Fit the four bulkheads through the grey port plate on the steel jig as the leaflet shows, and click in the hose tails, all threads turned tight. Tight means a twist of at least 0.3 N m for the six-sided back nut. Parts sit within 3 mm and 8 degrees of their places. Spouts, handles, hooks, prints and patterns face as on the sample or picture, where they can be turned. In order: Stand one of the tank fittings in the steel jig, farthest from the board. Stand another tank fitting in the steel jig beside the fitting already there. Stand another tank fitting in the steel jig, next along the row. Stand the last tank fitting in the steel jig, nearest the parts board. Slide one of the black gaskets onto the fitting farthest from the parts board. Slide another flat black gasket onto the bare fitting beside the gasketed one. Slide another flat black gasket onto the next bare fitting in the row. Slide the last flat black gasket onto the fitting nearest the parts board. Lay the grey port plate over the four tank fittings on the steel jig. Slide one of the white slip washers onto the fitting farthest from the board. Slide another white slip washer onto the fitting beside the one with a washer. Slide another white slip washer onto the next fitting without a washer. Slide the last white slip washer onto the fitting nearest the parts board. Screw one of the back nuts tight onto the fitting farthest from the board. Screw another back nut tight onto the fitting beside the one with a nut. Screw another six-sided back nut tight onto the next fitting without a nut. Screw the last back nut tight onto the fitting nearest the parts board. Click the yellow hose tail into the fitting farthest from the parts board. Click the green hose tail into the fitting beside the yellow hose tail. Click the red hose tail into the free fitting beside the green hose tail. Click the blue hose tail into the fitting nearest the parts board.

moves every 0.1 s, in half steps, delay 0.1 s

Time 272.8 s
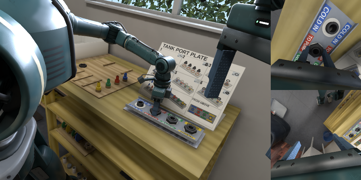C528 R535533300500600501479499598110e482480247 L536613419500600500540500592043e478545467

L500500500502610499500e506490498
L502500499500610500500
L502500499500590500500
L500500500502560499500
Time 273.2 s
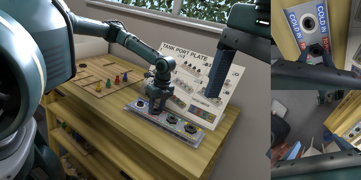C528 R535533300500600501479500598110e482480247 L536613419500600500593500536043e479543467

L499500498502538499500
L500500500500530500500
L500500500500530500500
L500500500499528498500
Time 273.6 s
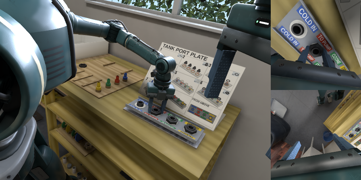C528 R535533300500600501479500598110e482480247 L536613419500600501600500502043e479543467

L500500500499528498500e499492503
L502500499500528500500
L502500499500530500500
L499500498499530498500
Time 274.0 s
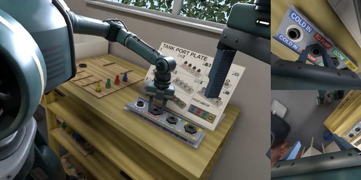C528 R535533300500600501479499598110e482480247 L536613419500600500598500482043e479542466

L500498500499530498500
L500498500499530498500
L500498500499526498500
L500500500500494500500
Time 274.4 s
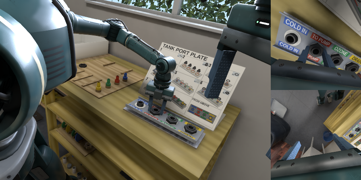C528 R535533300500600501479499598110e482480247 L536613419500600500593500462043e479542467

L500500500500486500500
hold
hold
hold
L500500500500504500500
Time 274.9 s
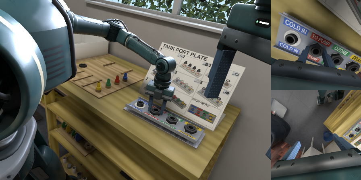C528 R535533300500600501479499598110e482480247 L536613419500600500593500463043e479542467

L500500500500510500500
L500500500500512500500
hold
hold
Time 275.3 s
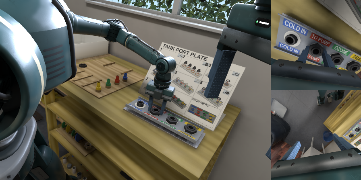C528 R535533300500600501479499598110e482480247 L536613419500600500592500460043e479542467

L500500500500506500512
hold
hold
hold
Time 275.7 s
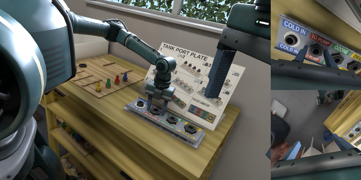C528 R535533300500600501479499598110e482480247 L536613419499600500591501459055e479542467

L500494500500500500500
L498470501500494500500
L494448507500486500500
L470450532500466500500
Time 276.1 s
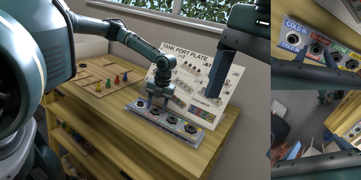C528 R535533300500600501479499598110e482480247 L535609419500600500592500461055e479541467

L444466563500444500503
L428486581500434500500e413482561
L423496585500432500500
L423500585500432500500
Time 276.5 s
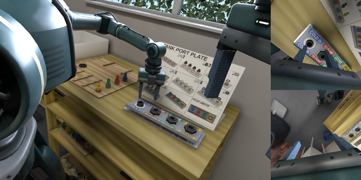C528 R535533300500600501479499598110e482480247 L524603433500600500600500499058e467537476

L424500587500432500500
L422500588500432500500
L421500586501434502500
L421500586501434502500
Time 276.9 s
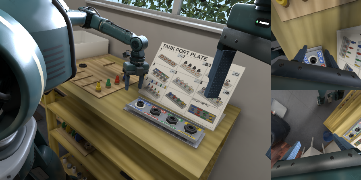C528 R535533300500600501479499598110e482480247 L507603451501600500588500547058e445535485

L424500587500434500500
L422500588500432500500
L422498588500432500500
L421500586500434500500
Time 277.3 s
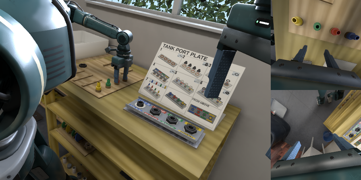C528 R535533300500600501479499598110e482480247 L491603469500600500555500583058e422532487

L423500585500434500500
L423500585501434502500e425486482
L422498588501432502500e432490479
L421498586500432500500e438492477
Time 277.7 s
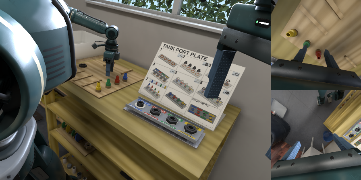C528 R535533300500600501479499598110e482480247 L475603487500600500510500600058e404528484

L421500586500434500500e445494478
L421500586502434499500
L421500586502434499500
L421500584500432500500
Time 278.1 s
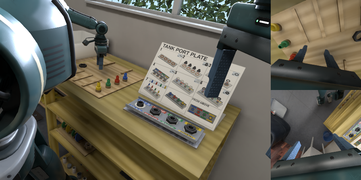C528 R535533300500600501479499598110e482479247 L459603505501600500461500592058e392527479

L423498585500432500500
L423500585501434502500
L423500585501434502500
L423504585502434499500e500506500
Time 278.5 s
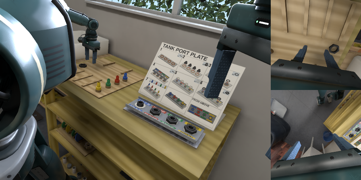C528 R535533300500600501479499598110e482479247 L443603523500600500422500563058e388526477

L427512579502438499500e509512507
L446528558500460500500
L471540534500484500500
L488530514
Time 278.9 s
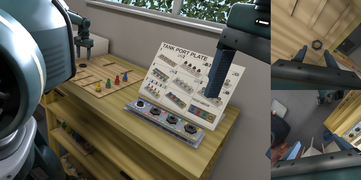C528 R535533300500600501479499598110e482480247 L430607537501600499405501531058e390527478

L497510503503500501500
L500500500
hold
L502504499
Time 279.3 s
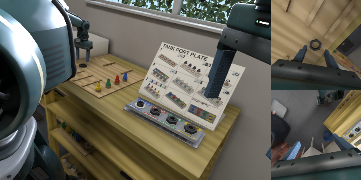C528 R535533300500600501479499598110e482480247 L430610539500600500405500530058e392528479

L501524497
L503542497500498500500
L504546498
L502536499
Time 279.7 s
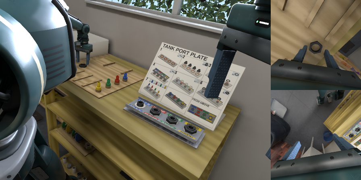C528 R535533300500600501479499598110e482480247 L430616538500600500404500529058e393529479

L500520500
L500506500
L500500500
L500500500500500500478
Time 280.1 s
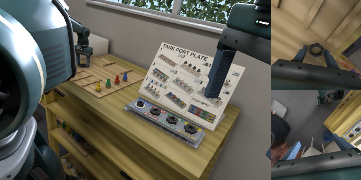C528 R535533300500600501479499598110e482480247 L430619538500600500404500529058e395529481

L500500500
hold
hold
hold
